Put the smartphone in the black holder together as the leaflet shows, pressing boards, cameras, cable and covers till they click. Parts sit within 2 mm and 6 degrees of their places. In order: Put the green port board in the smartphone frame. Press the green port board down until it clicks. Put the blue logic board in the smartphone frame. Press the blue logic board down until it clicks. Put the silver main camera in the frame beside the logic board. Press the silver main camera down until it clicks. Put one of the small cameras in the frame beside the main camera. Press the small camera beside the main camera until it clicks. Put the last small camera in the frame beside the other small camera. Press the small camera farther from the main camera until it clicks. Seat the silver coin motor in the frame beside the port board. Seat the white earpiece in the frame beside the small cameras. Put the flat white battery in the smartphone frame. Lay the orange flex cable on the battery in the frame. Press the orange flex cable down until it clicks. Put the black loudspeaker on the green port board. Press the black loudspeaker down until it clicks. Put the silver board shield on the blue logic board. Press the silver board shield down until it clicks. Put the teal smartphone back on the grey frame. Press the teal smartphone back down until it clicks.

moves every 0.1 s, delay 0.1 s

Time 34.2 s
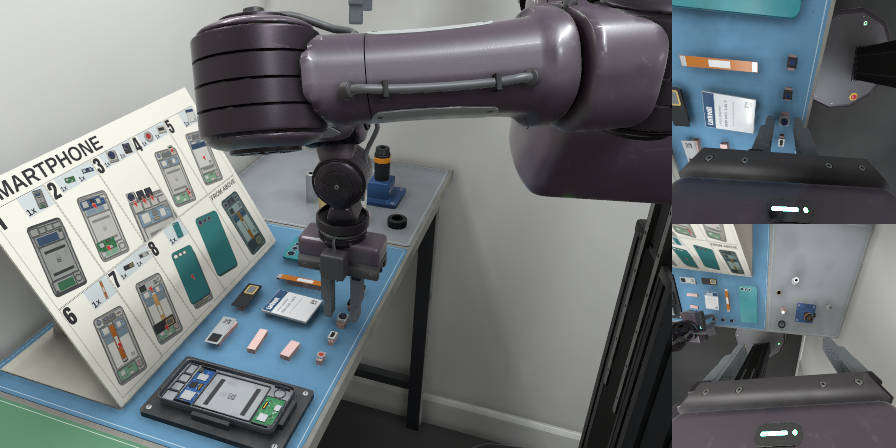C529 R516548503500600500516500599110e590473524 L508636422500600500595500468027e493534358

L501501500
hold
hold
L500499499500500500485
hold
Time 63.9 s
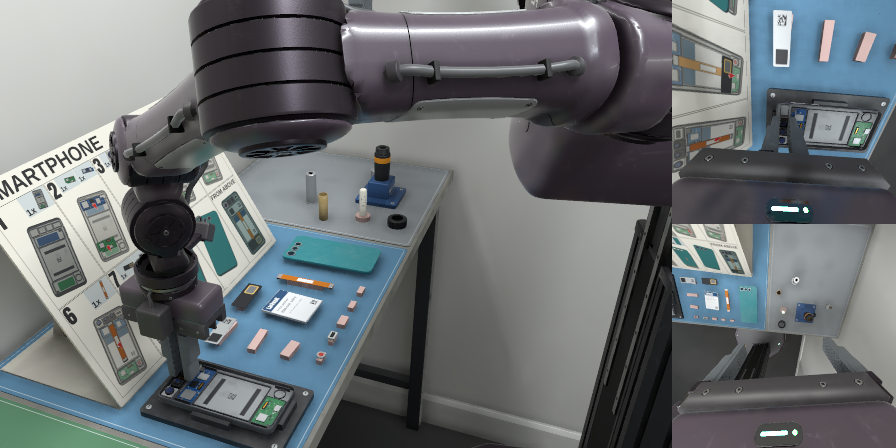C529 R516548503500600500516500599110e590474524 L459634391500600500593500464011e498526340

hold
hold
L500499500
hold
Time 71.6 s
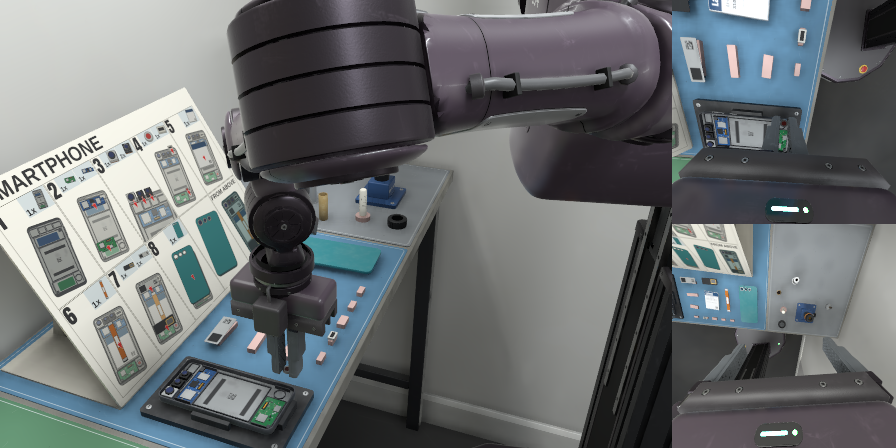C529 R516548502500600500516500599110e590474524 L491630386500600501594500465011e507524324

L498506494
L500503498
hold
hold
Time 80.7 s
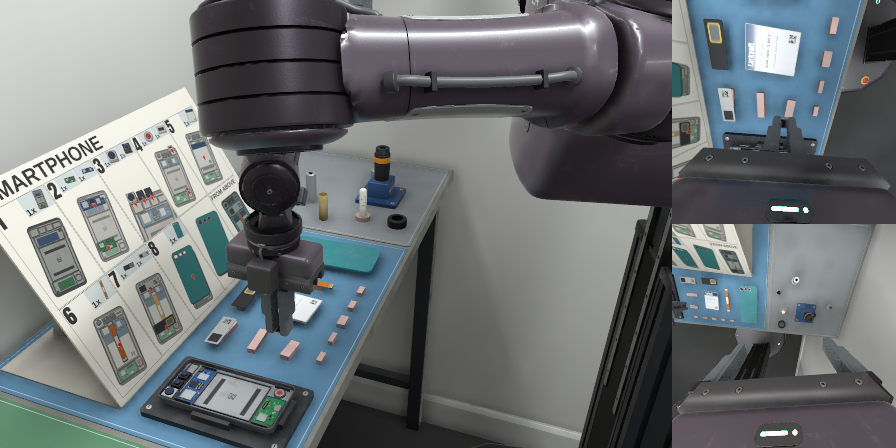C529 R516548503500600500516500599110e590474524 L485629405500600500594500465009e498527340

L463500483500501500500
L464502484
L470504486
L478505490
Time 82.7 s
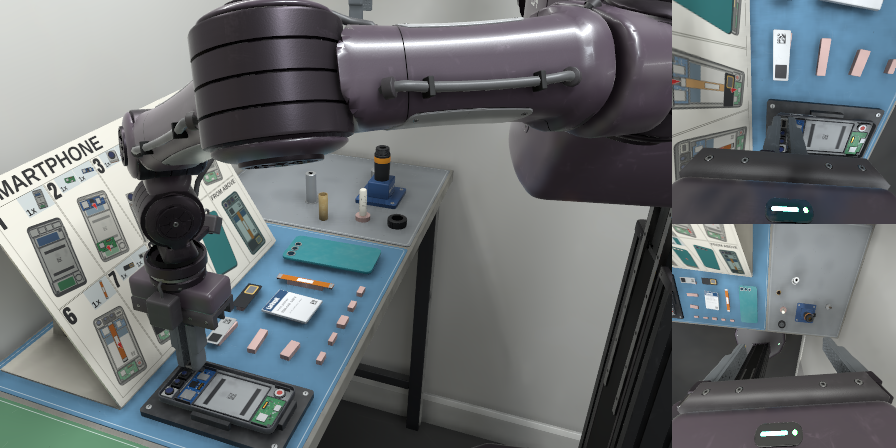C529 R516548503500600500516500599110e590474524 L461633395500600500593500465009e498529341

hold
hold
hold
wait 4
L501498498493500503484
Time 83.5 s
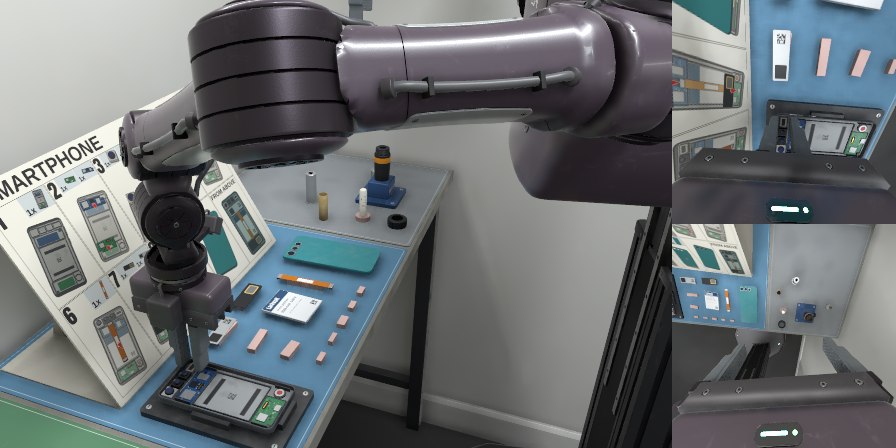C529 R516548503500600500516500599110e590474524 L461634395500600500593500464016e498529341

L501497496485500506500
L502496497482500507500e490493536
L502497498482500506500
L501498497482500506500
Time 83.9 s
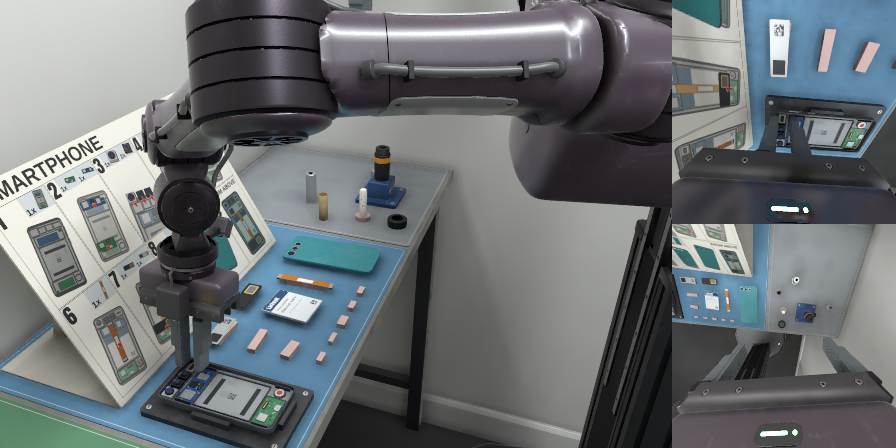C529 R516548502500600500516500599110e590474524 L461633394493598483593500464011e495527350

L502500496484500506500
L502501498490500504500
L501502499
L500502500
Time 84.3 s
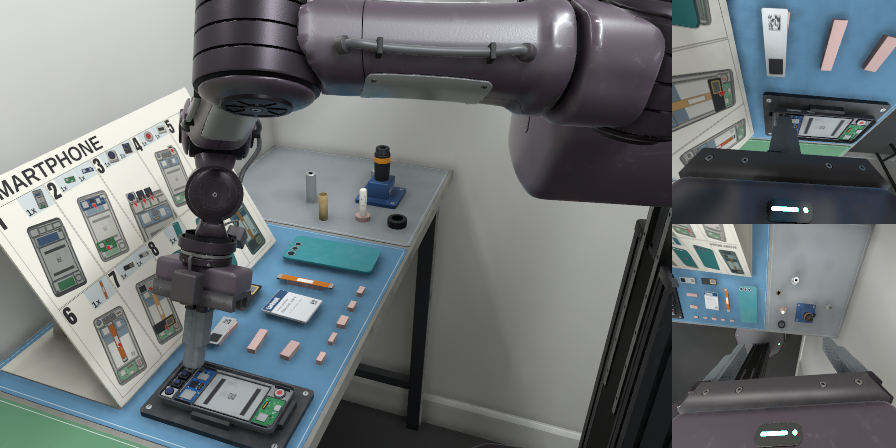C529 R516548503500600500516500599110e590474524 L461633393485591461593500464000e493528364

L499501501
L499500499
L499500496
L502500494
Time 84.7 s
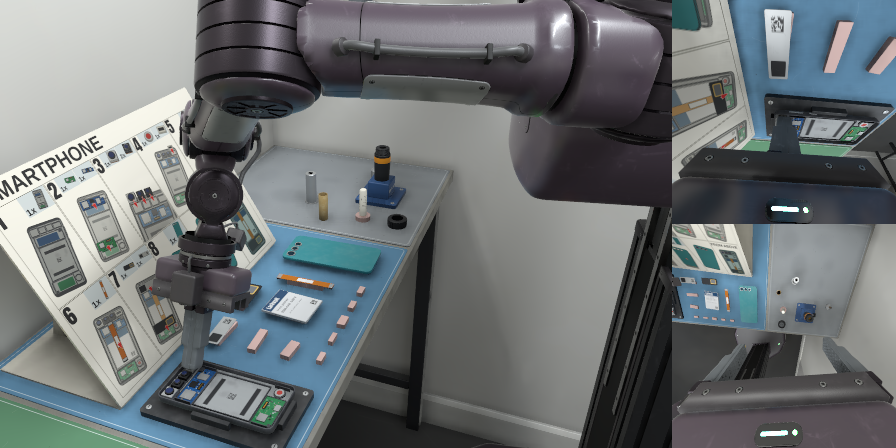C529 R516548503500600500516500599110e590474524 L461633393485591461593500464000e493528365

L505499496
L506500500
L504500503
L501501502
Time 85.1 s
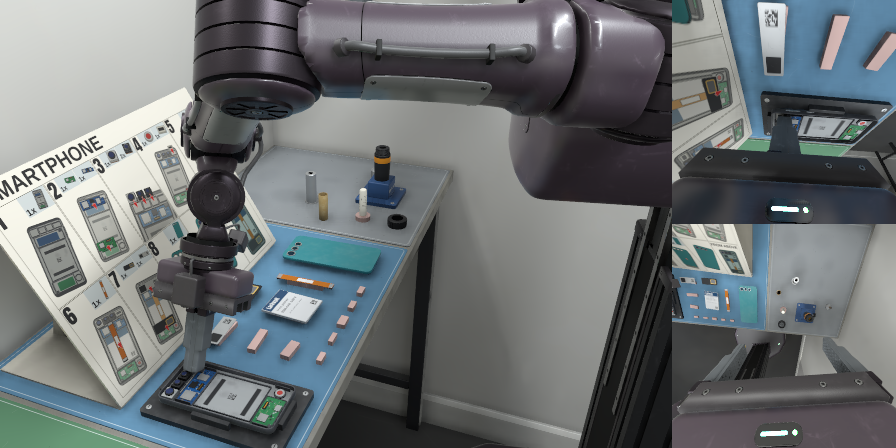C529 R516548503500600500516500599110e590474524 L462633392485591461593500464000e493528363

L498502499
L498503498
hold
hold
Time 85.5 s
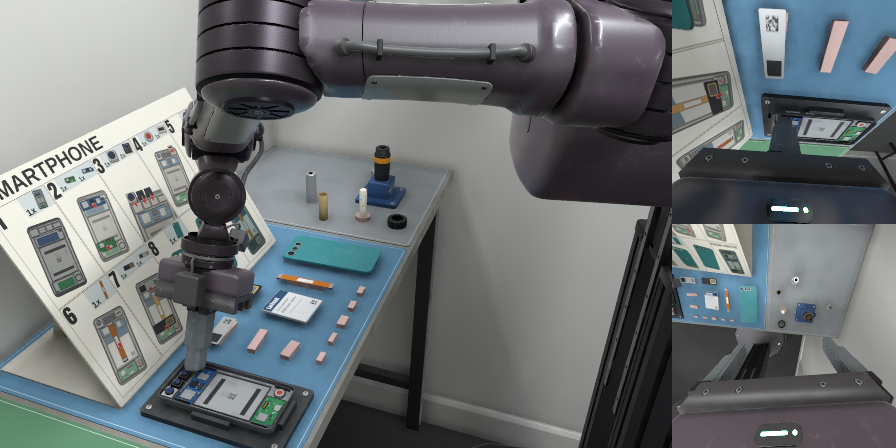C529 R516548503500600500516500599110e590474524 L462634393485591461593500464000e493529364

L499499498
L500495500501500500540
L506489507505500499540
L514485517509501497540e502483493
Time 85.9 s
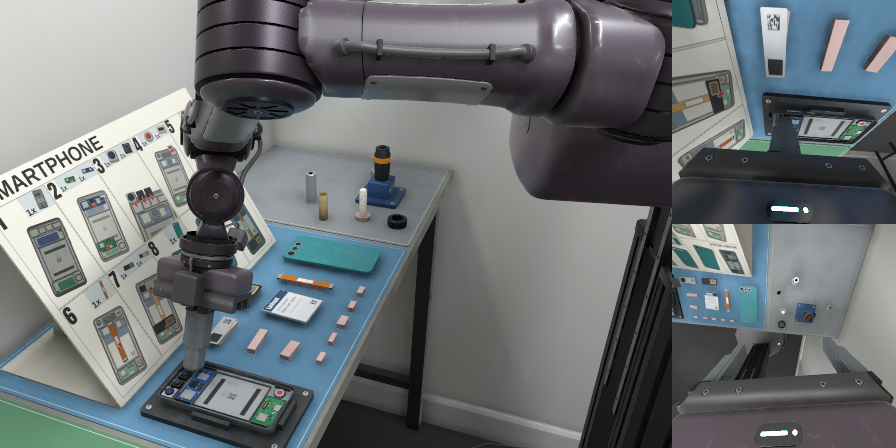C529 R516548503500600500516500599110e590474524 L461633393486591462593500464000e493528363

L523487528512502495540e502483497
L530491538513502495540e501493498
L533496542514501495540e500502498
L533499543514501494540e500504498
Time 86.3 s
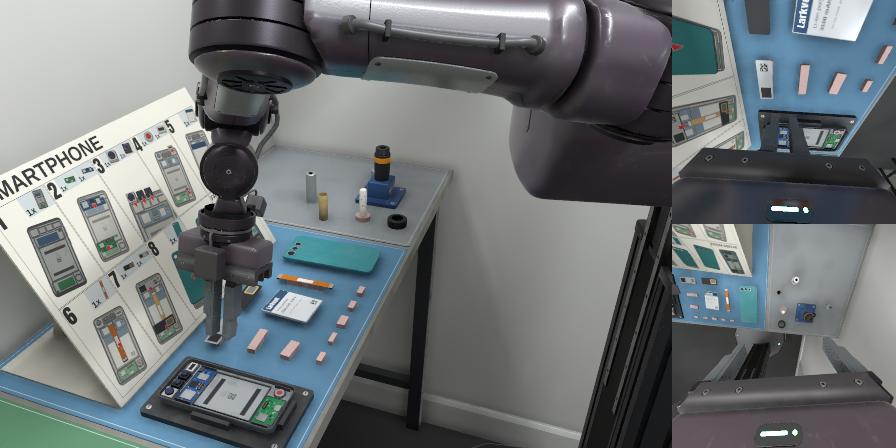C529 R516548503500600500516500599110e590474524 L471628405491597477593500462020e494522360

L532502541514502494540
L530503539513502495536
L524505530508501497500
L518506521503500499500
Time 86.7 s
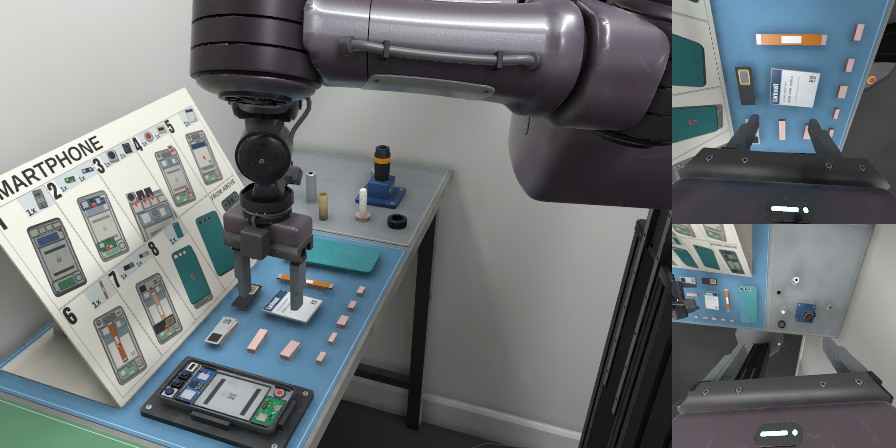C529 R516548503500600500516500599110e590474523 L485628423499600497592500460078e494525360

L510506512
L505505505
L502503501
L501501499
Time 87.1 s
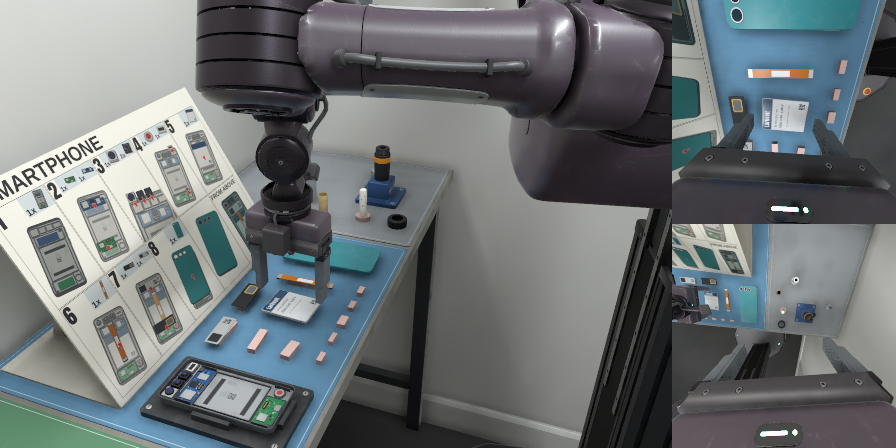C529 R516548503500600500516500599110e590474523 L490631430500600500592500460085e493528364

hold
hold
hold
hold
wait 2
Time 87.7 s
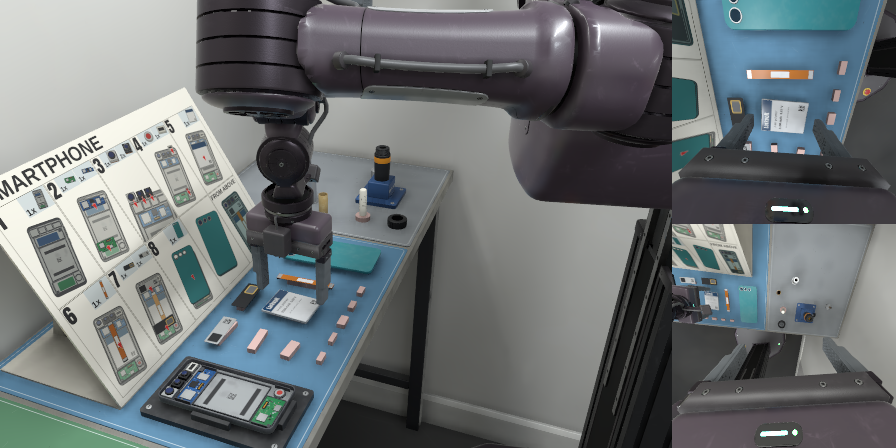C529 R516548503500600500516500599110e590474523 L490632430500600500592500460085e493529364

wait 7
L501505498
L501511498
L500511498
L500508499
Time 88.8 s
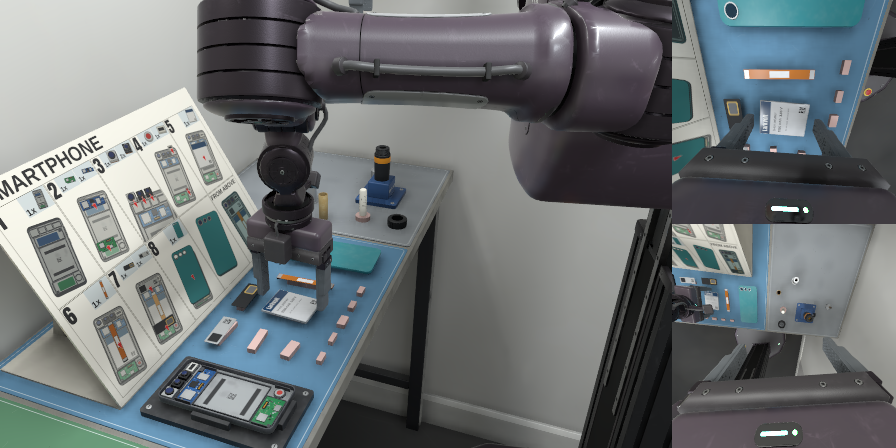C529 R516548503500600500516500599110e590474523 L490635430500600500592500460085e493530364

L501506499
L501503499
L501501499
hold
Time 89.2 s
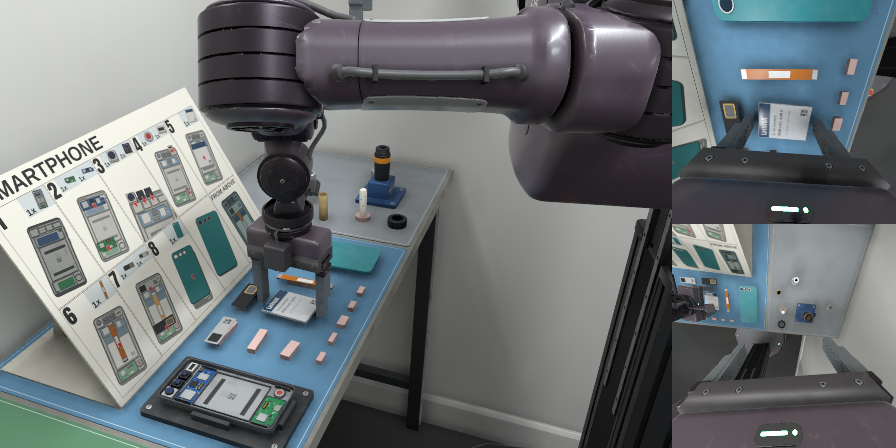C529 R516548503500600500516500599110e590474523 L490637430500600500592500460085e493532365

hold
L500499499500500500485
hold
L501499500
hold
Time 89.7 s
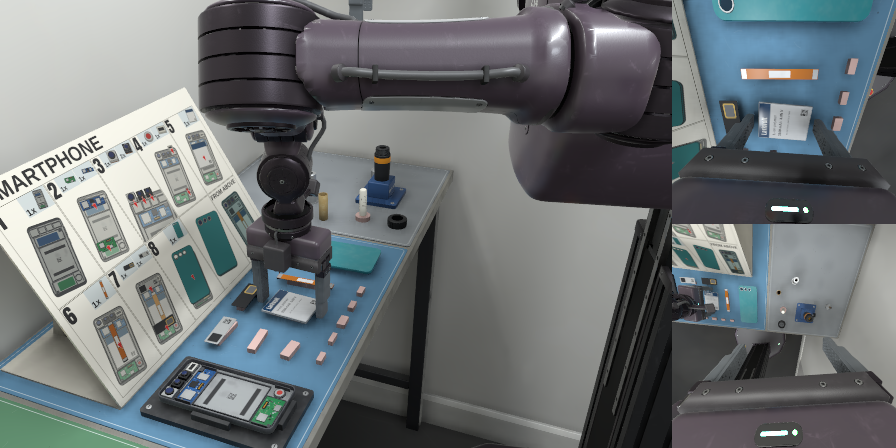C529 R516548503500600500516500599110e590474523 L489637429500600500592500460085e493532365

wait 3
L501499499500500500497
hold
hold
L500496499
L500492497
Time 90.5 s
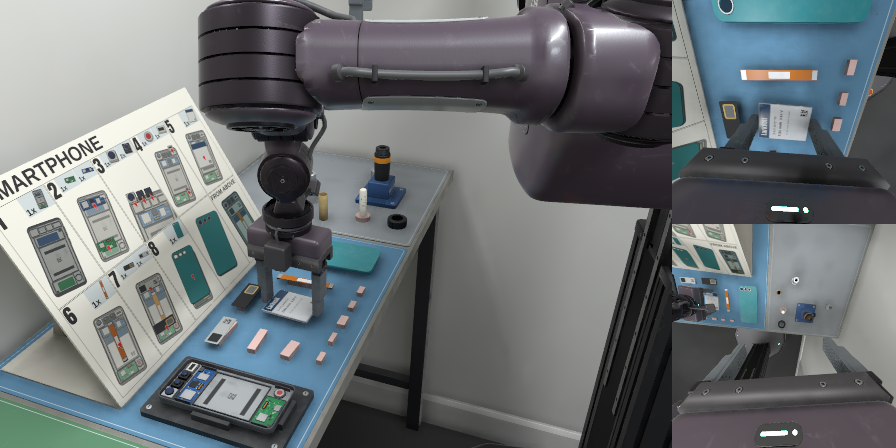C529 R516548503500600500516500599110e590474523 L490637430500600500592500460072e493532365

L499487491
L496485483500499500500e501487482
L492486471e503487473
L490489462500499500500e506489466
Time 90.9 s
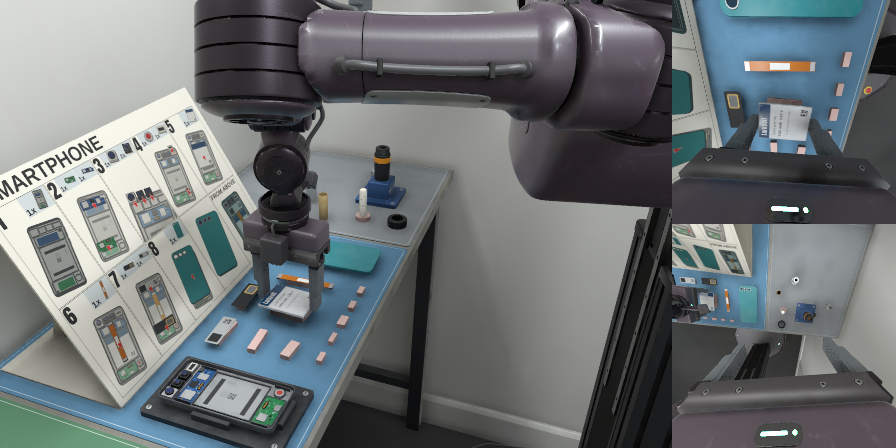C529 R516548503500600500516500599110e590473524 L488632426500600500592500461072e493529361

L489493458500499500500e509491462
L488494457500499500500e510495465
L489496458500498500500e511497467
L489499458e513495468
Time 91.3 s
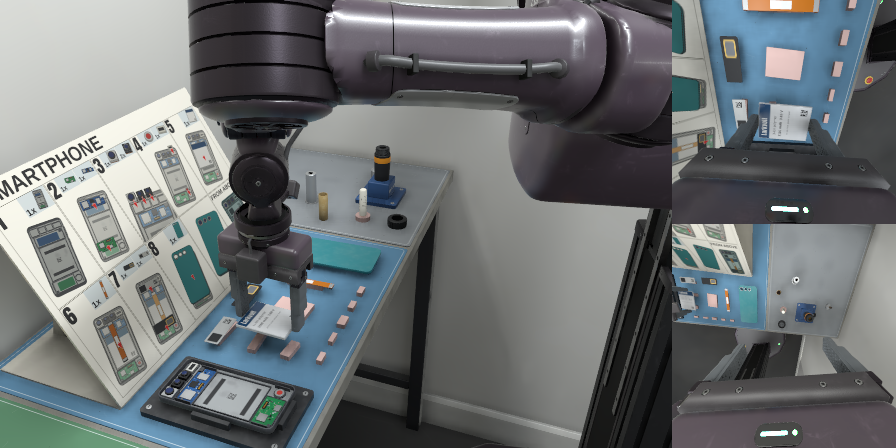C529 R516548503500600500516500599110e590474524 L483629409500600500593500462072e497525345

L489502458500499500500
L489502460500499500500
L491504466
L493505474
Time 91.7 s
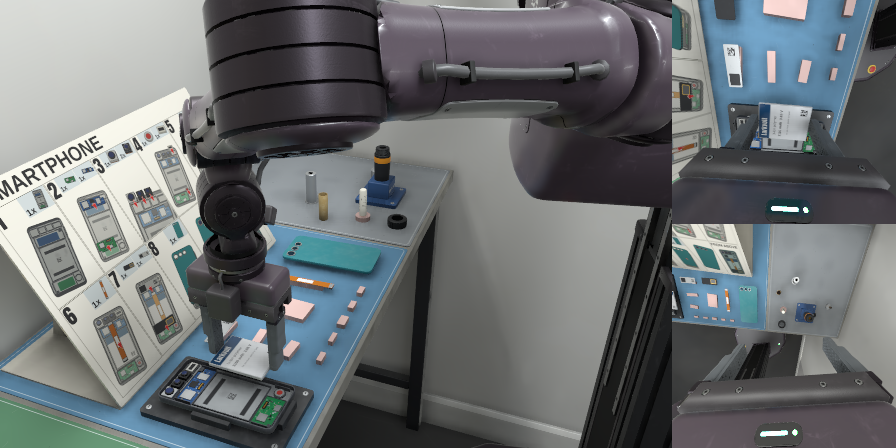C529 R516548503500600500516500599110e590474524 L477629391500600500593500464072e503524331

L496505484
L498504492
hold
L501500500
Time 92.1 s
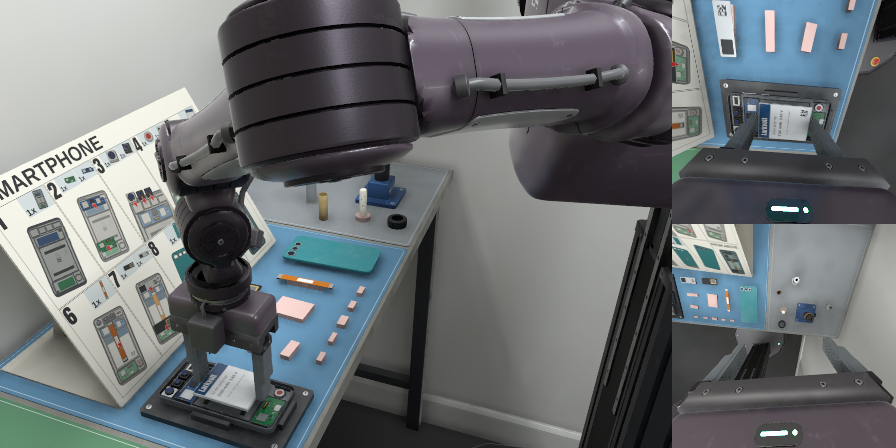C529 R516548502500600500516500599110e590474524 L475632383500600500593500464072e505525326

hold
hold
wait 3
L501499501
hold
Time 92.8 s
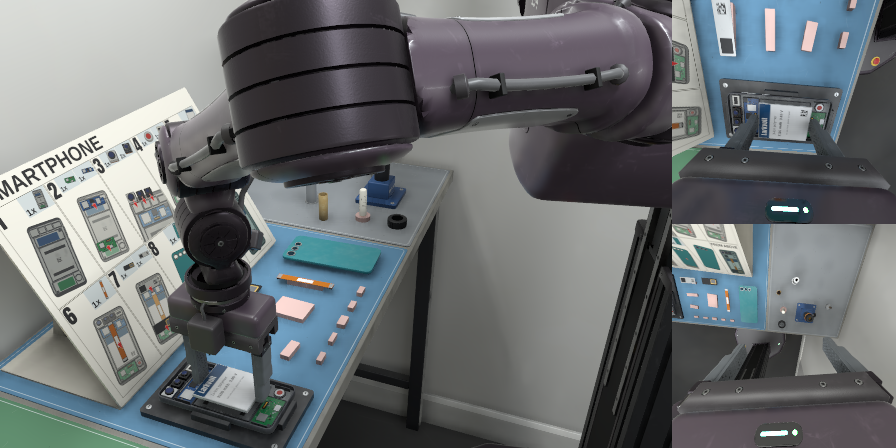C529 R516548502500600500516500599110e590474524 L475632383500600500593500464072e505525326

hold
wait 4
L501503500
L501506500500499500500
L501506499
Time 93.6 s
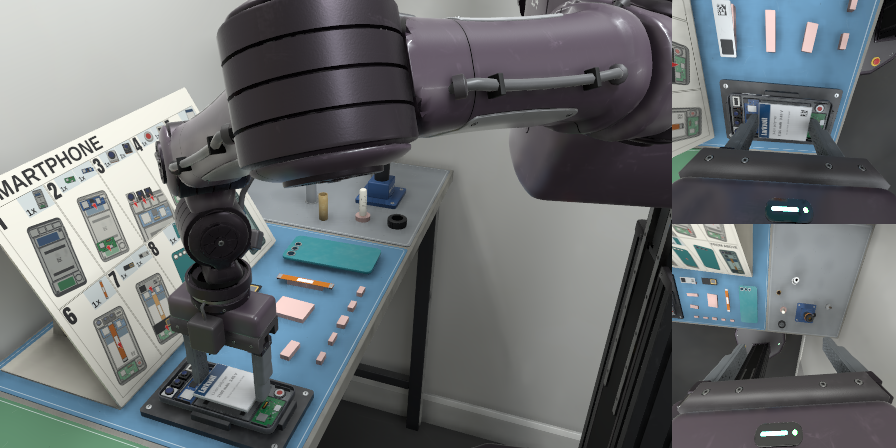C529 R516548502500600500516500599110e590474524 L475632383500600500593500464072e505525326

L501504499500500500506
L501502500
L501500500
hold
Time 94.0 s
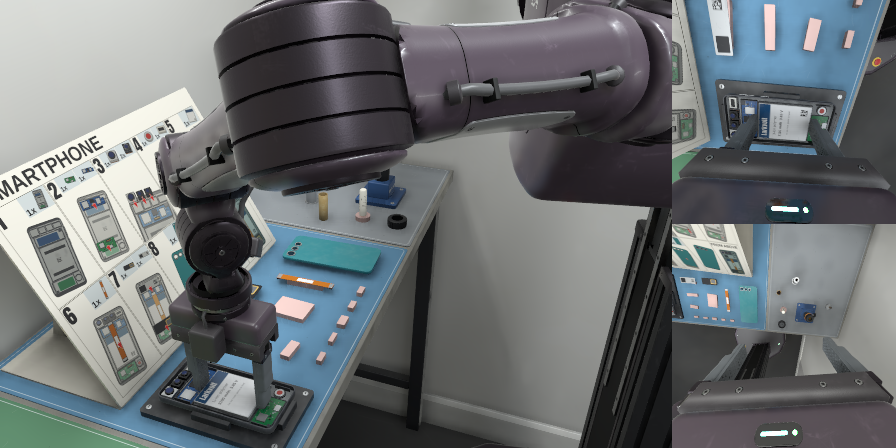C529 R516548502500600500516500599110e590474524 L475635383500600500594500465072e505526327

hold
hold
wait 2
L501496500
L501492501500500500527
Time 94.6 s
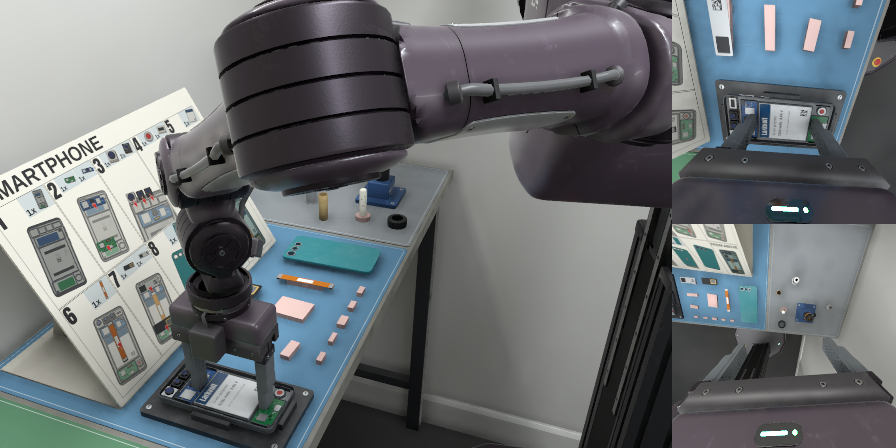C529 R516548502500600500516500599110e590474524 L475635383500600500594500465078e505526327

L504488509
L507486520500499501500e493492513
L510488533
L512492543
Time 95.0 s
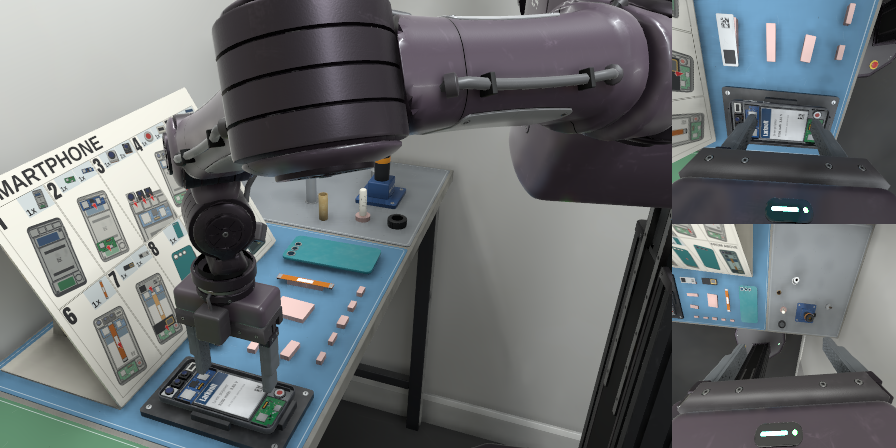C529 R516548502500600500516500599110e590474524 L476630387500600500594500465078e504524329

L514495547
L514496547500499500500
L514498547e486502540
L515500547e488503543
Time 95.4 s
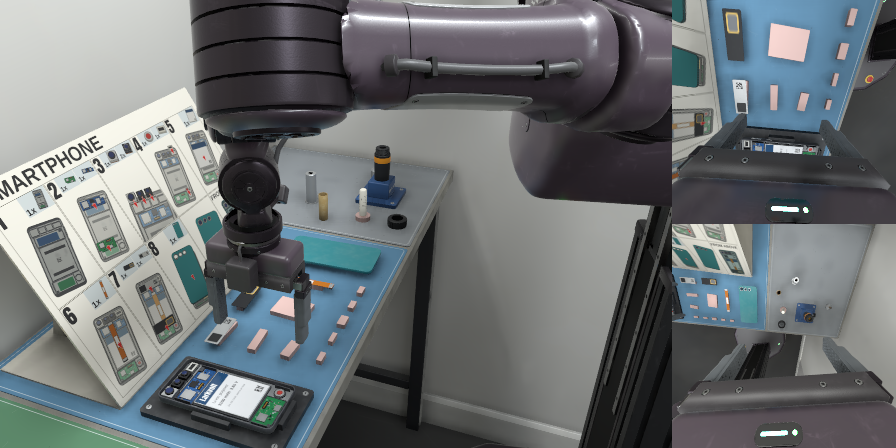C529 R516548503500600500516500599110e590473524 L482628407499600500594500466105e497525343

L514501547500499500500e491504544
L514502546
L514503545
L513504543
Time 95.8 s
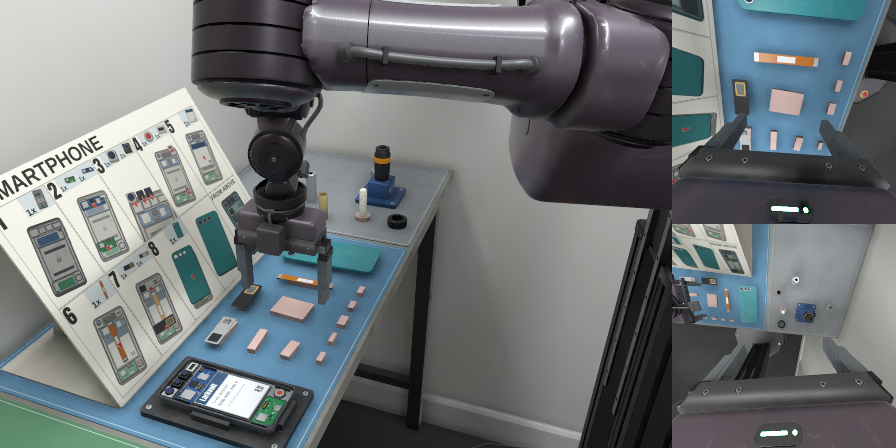C529 R516548503500600500516500599110e590474523 L488628428500600499595500467105e493526362

L511505534501499500500
L508505524
L504505514
L502504506
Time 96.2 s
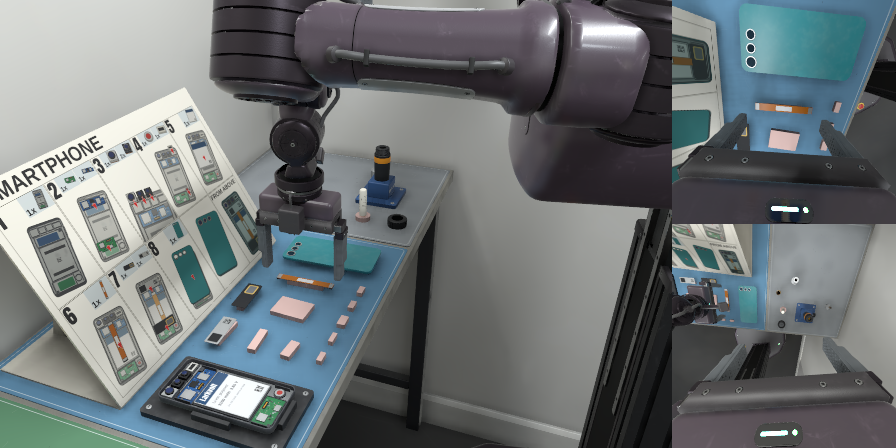C529 R516548503500600500516500599110e590474523 L493631444500600500595500468105e494530377

L501502501
L501500500
hold
hold
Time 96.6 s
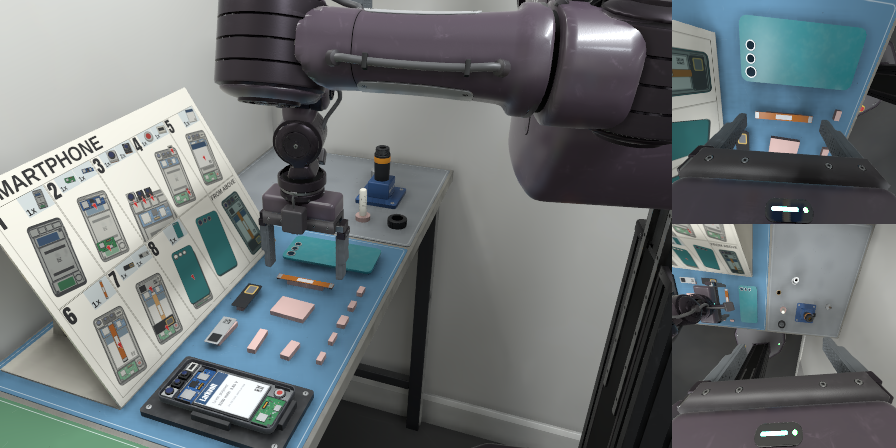C529 R516548503500600500516500599110e590474523 L494632446500600500595500468105e494531379

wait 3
L500500498
hold
L501499498
hold
hold
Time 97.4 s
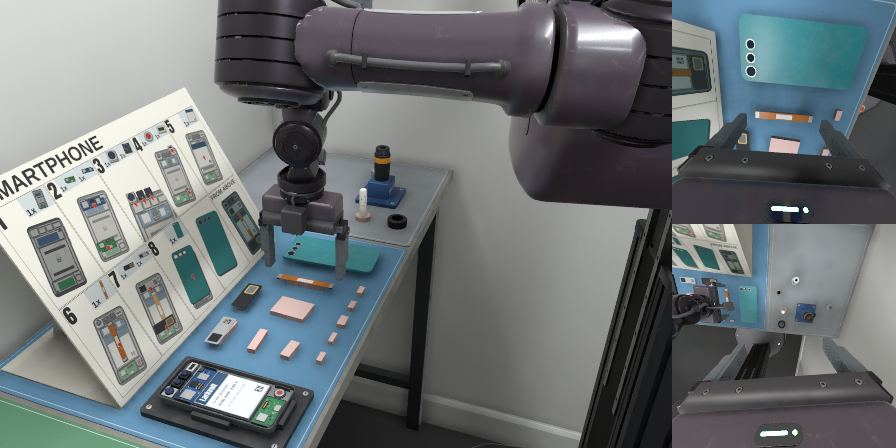C529 R516548503500600500516500599110e590474523 L494632446500600500595500468105e494531379

hold
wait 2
L501506499
L501511499
L501511499
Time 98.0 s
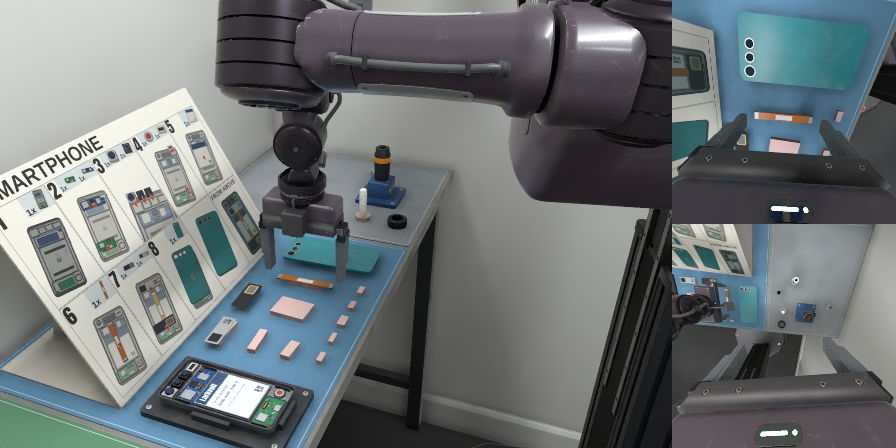C529 R516548503500600500516500599110e590474523 L494634446500600500595500468105e494532379

L501508499
L501505499
L500503499
hold
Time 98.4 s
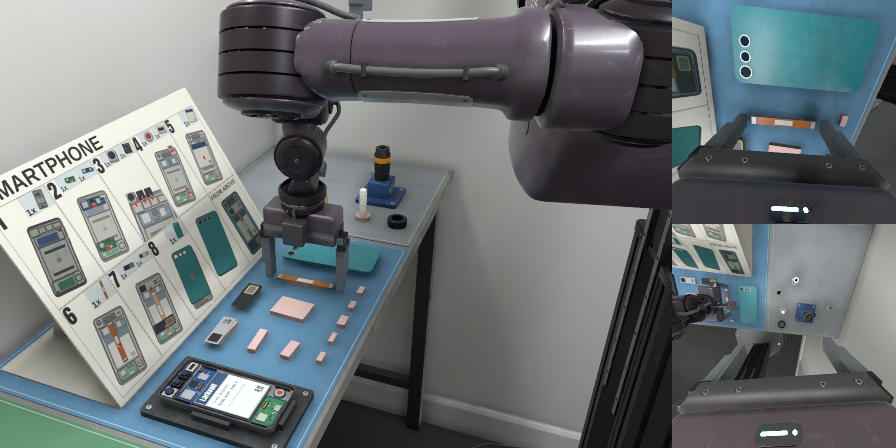C529 R516548503500600500516500599110e590474523 L494637446500600500595500468105e494534379

hold
L501499499500500500485
hold
hold
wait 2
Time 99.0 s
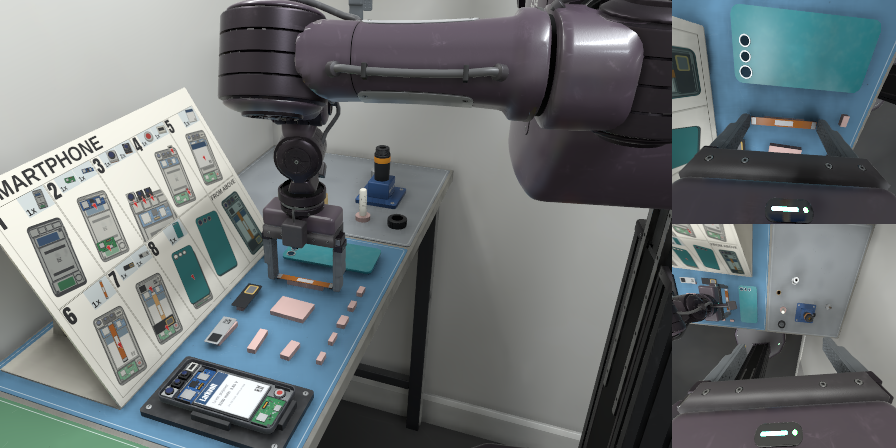C529 R516548503500600500516500599110e590474523 L494637446500600500595500468093e494535380

hold
L501500499500500500497
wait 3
L501496499
L501492498e500493500
L498488491
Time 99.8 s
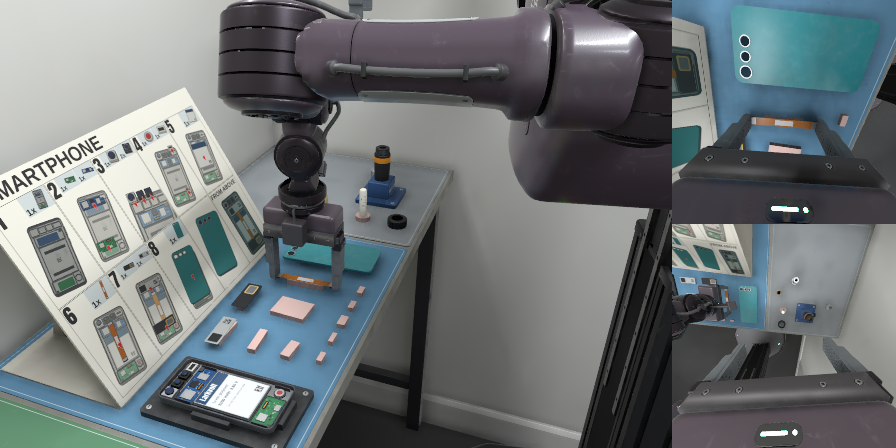C529 R516548503500600500516500599110e590474523 L494636446500600500595500468092e494534380

L495486481500501500500
L492487467
L489488457
L488492452500501500500
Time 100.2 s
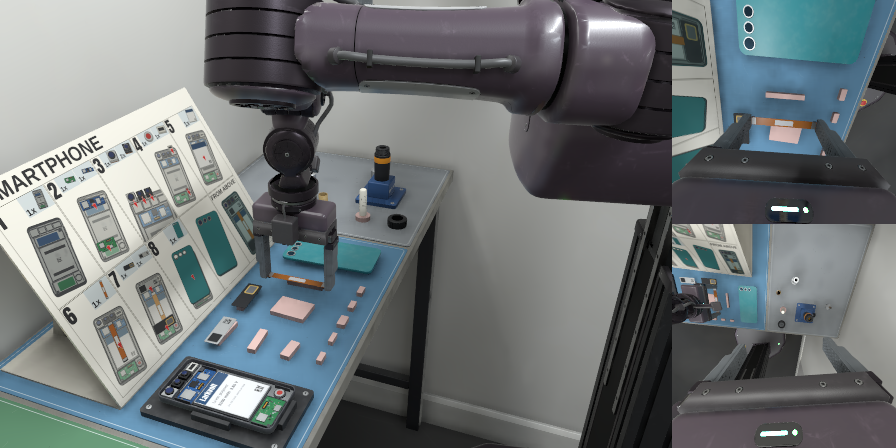C529 R516548503500600500516500599110e590474524 L490631435500600500594500467092e493530371

L488494451e505490458
L488496451500501500500e508490458
L487497451e510492459
L487499451
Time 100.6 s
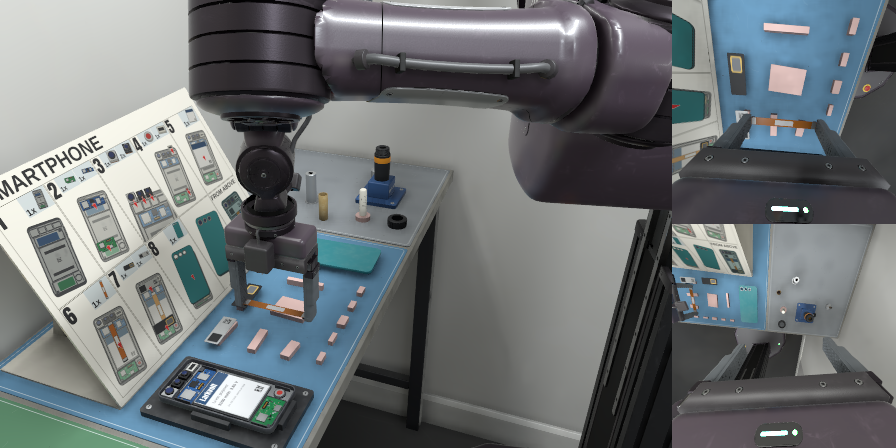C529 R516548503500600500516500599110e590474523 L484629414500600500594500466092e495525351

L487501451500501500500
L488502452
L488502455
L491504464499501500500e511499480
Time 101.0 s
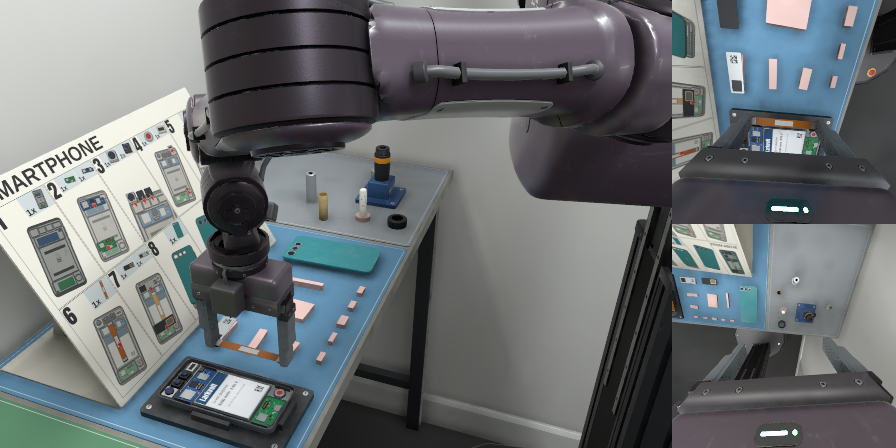C529 R516548503500600500516500599110e590474524 L478629393500600501594500465092e501524334

L494505474e507500488
L496505485e504499493
L498504492
hold
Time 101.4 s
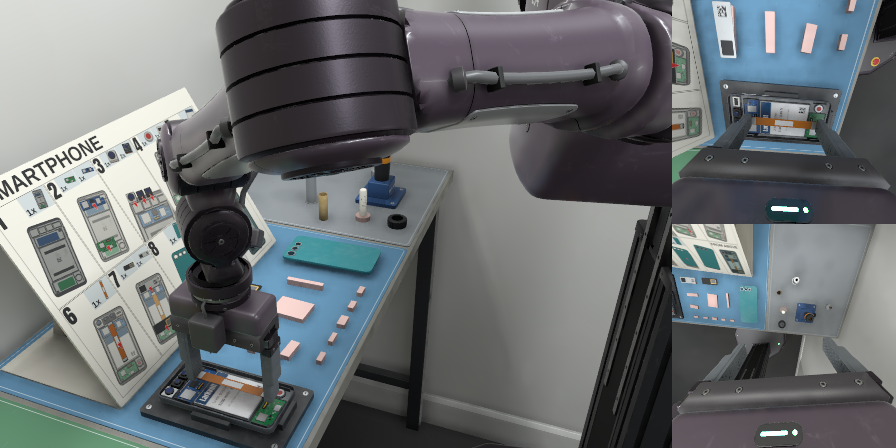C529 R516548502500600500516500599110e590474524 L475632383500600500593500464092e505524327

L501500499
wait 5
L501499501
hold
hold
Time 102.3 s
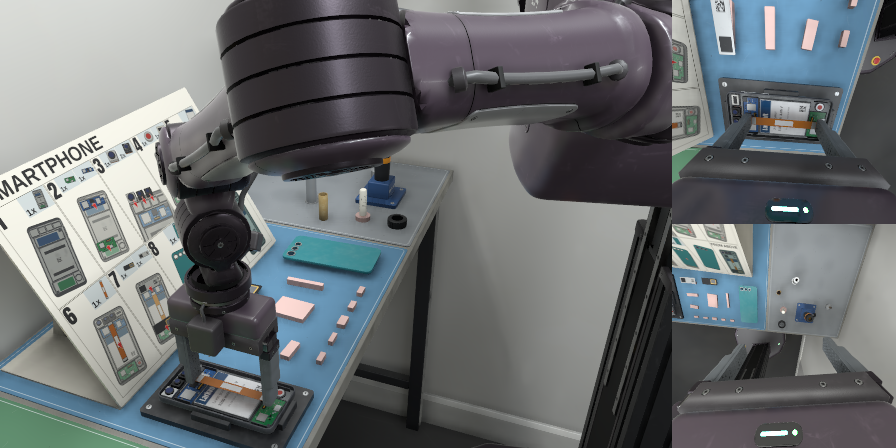C529 R516548502500600500516500599110e590474524 L475632382500600500593500464092e505524327

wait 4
L501502500
L501505500
L501505500
L501504500500500500506
